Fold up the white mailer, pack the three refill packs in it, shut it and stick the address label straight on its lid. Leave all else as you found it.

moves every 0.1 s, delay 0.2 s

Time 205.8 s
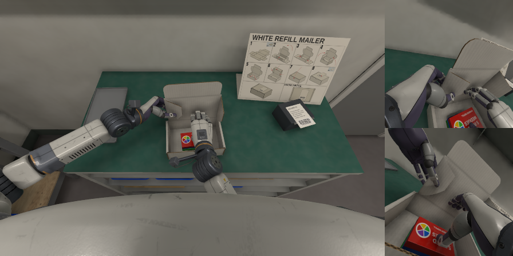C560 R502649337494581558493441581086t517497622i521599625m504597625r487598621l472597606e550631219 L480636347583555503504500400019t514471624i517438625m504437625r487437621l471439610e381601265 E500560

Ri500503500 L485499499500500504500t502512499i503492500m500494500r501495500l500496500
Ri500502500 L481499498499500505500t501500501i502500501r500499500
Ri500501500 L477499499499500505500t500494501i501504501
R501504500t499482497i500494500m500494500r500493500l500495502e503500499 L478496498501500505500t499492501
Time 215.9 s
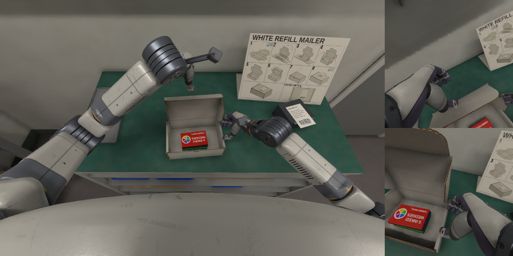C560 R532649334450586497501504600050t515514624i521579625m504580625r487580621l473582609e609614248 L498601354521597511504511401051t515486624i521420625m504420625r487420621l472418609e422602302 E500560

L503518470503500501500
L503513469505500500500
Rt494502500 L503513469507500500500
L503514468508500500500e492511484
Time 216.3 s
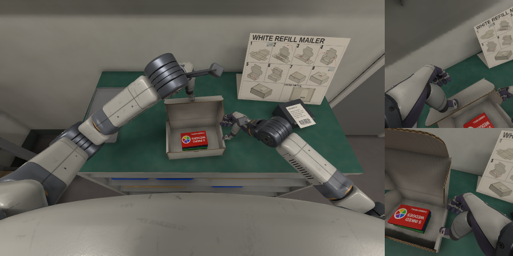C560 R532649334450586497501504600050t515514624i521579625m504580625r487580621l473582609e609614248 L499606345520597515504514401050t515486624i521420625m504420625r487420621l472418609e420607297 E500560

L503517469509500501500
L503519471511500501500
L503523472512500501500t500502500
L502525474514500500500
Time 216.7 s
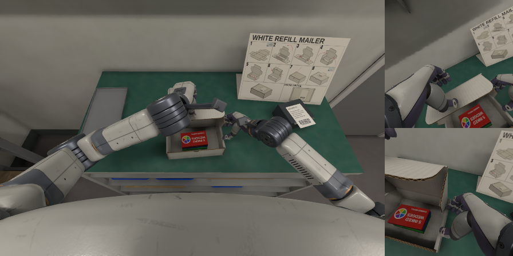C560 R532649334450586497501504600050t515514625i521579625m504580625r487580621l473582609e609614247 L500611333519594527504527404049t515484624i521420625m504420625r487420621l472418609e417612290 E500560

L501528479516500500500
Rt494502499 L501532485517500501500e485508477
L500535494516500501500m500502500e486504482
L500535501515500501500e489503486
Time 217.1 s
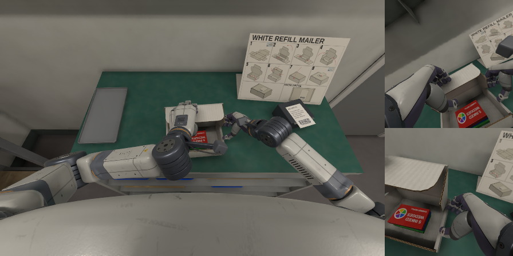C560 R532649334450586497501504600050t515515625i521579625m504580625r487580621l473582609e609614248 L500619324519588544504544410051t515486624i521420625m504419625r487420621l472418609e413616282 E500560

L499526504509500501500m500503500r501501501
Rt494501500 L499515505
Lm499502501
Rt495499500
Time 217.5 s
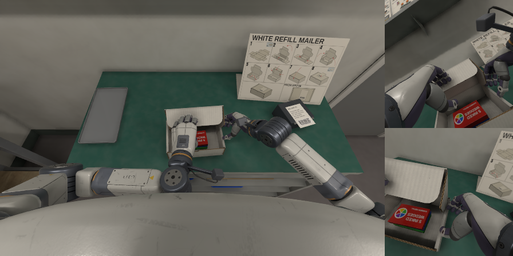C560 R532649335450586497501504600049t515516624i521579625m504580625r487580621l473582609e609614248 L501628322518576562503563422051t515486624i521420625m504420625r487419620l472418609e410618277 E500560

L500509507
Rt495499500 Lm499501501
Lr500501502
hold
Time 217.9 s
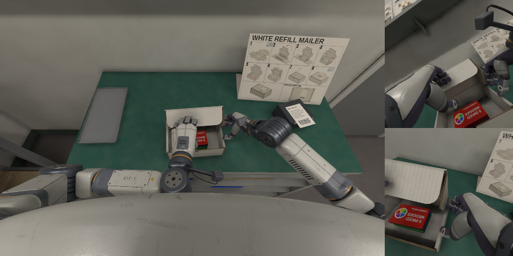C560 R532649335450586497501504600049t515516624i521579625m504580625r487580621l473582609e609614248 L501628322518575563503564423050t515486624i521420625m504421625r488420621l472418609e410618276 E500560

Rt495498500 L499503504495501500500
L499494500491501499500
R499507499504502498500 L498485501486500499500m500499500r499503501
R499505497510505495500t495499501 L498478504483500499500r499503500
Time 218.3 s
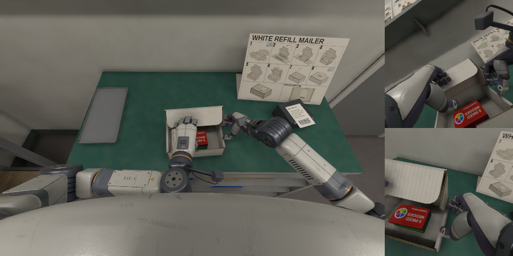C560 R532649335450586497501503600049t515515624i521579625m504580625r487580621l473582609e609614248 L500628322518576562503563422050t515486624i521420625m504422626r488419622l472418609e410618276 E500560

R499503494516507492500t495500501 L499473508482500499500e512494519
R499503493518508491500 L499472511481500499500r499502499e516492524
R498504494518508490500 L499472516481500499500r500501499e518491526
R499505495518508490500t496498500 L499473520482500499500r500500499
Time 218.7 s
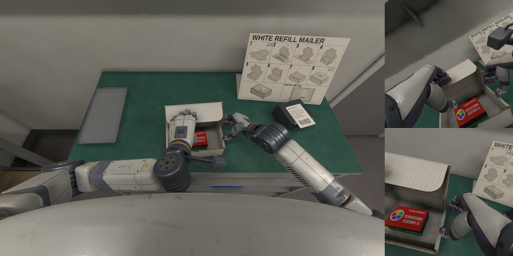C560 R532648334455589509506492600050t515514625i521579625m504580625r487580621l473582609e606617242 L500620321519587545503546411050t515486624i521420625m504421626r487421623l472418609e412617280 E500560

R499505496518507491500 L500474522485500500500m501500499r500498499
R499506495518506491500 L500475523488500500500r500498500
R498506496519506491500t496497500 L500476525491500500500
R498506496520506491500 L499479529493500500500
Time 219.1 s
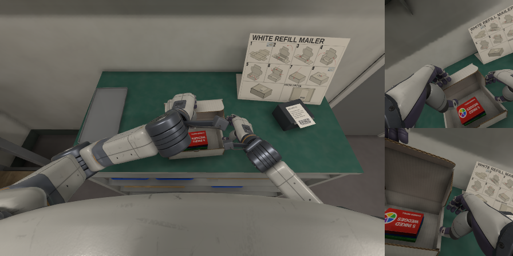C560 R532646332469587537513465593049t515516625i521579625m504580625r487580621l473582609e593623224 L500608328520596521504521402050t515486624i521420625m504421625r487421621l472418609e422612292 E500560

R498505496520505491500e448505456 L498484531495500500500
R499505496519505490500t497495500e443501458 L498489533e501487514
R499506498514504492500t497493500e452499469 L498495533499500500500e497488510
R499506499t498492500e470499484 L497499533
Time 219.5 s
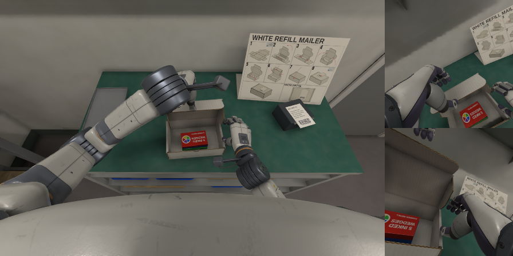C560 R532644330482578560514441580046t514518624i521579625m504580625r487580621l473582609e576625208 L499600339520597512504511401050t515486624i521420625m505421625r487420622l472418609e426607299 E500560

Rt498490500e487500494 L498501525
Rt499488500 L499501513500500499500
Rt499487500 L500501504
R501505502501500499500t499486500 L500501501500500500500
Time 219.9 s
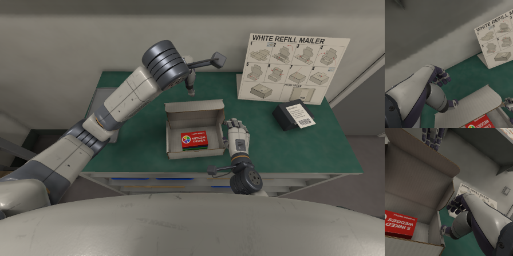C560 R532645329487573567513434574045t514520624i521579625m504580625r487580621l473582609e569625204 L498599350520597511504511401050t515486624i521420625m505421625r487420622l472418609e425604301 E500560

Rt498485501
L500501501
Rt498485501
Rt499485500
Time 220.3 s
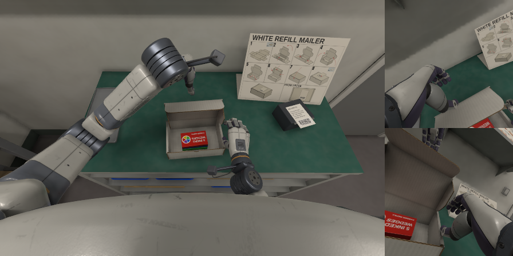C560 R532644330487572568513433573046t515518624i521579625m504580625r487580621l473582609e569625204 L498599350520597511503511401050t515486624i521420625m505421625r487420622l472418609e425604301 E500560

Rt499484500
R500506501 L500502501
Rt499483500
hold
Rt499482500
hold
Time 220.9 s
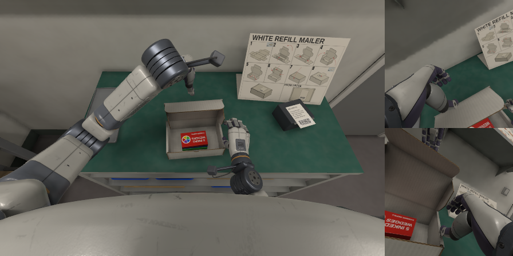C560 R532644330487572568513433573047t515518623i521579625m504580625r487580621l473582609e569625204 L498599350520597511504511401050t515486624i521420625m505421625r487420622l472418609e424604301 E500560

R500506501500499500500 L501502499
R499506501500492500500 L501509492
R498506501500485500500 L502517484
R499506501500483499500t500483501 L503521480501500500500
R499506501500485499500t501483501 L503521478502500500500
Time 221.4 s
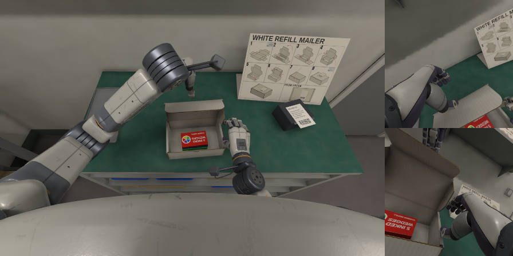C560 R531644330480572567506433574047t514517623i521579625m504580625r487580621l473582609e578624207 L499603346520597511503511401050t515486624i521420625m505421625r487420622l472418609e424607299 E500560

L502519475505500500500
R498506500499497500500t500498501i500496500m500498500 L501518471507500500500
R499507501497501501500t500508499i500493499m500496499 L502518470510500500500
R500506502495503501500t501509499 L502520471513500501500e486512478
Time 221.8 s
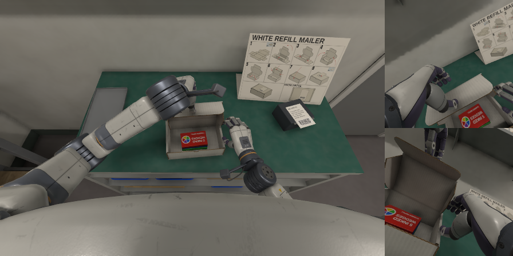C560 R531644330472572564496433574047t515518624i521579625m504580625r487580621l473582609e589622211 L499609338520597516504516401050t515486624i521420625m505421625r487420622l472418609e421611293 E500560

R501505505491507503500t501503500i500498500m500498500 L503522473516500501500
R502503506487509504500t500497501i500502501m500501501 L502524476518500501500
R502503505484507505500t499485502i500506501m500503501e518499528 L502525479518500500500
R502504504483503506500t499483501 L501526484518500500500
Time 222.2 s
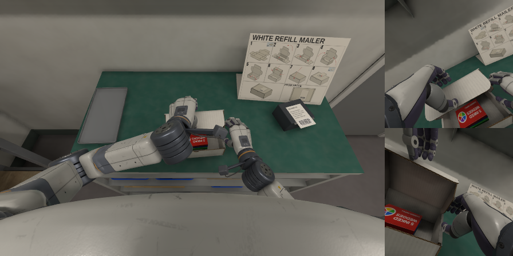C560 R531646331473577558503440580033t516527623i521573625m504576625r487580621l473582609e591622214 L500617326519592535504535406049t515485624i521420625m505421625r487420622l472418609e417616284 E500560

R502506505482501507500t499481501i500504500 L500533494517500501500m499500501r500501500
R502508506482499507500t498480501 L500536502514500501500e487501486
R501509506481497507500t498480501 L499529506507501501500e491499494
R500510506481496507500t498479501 L499518509
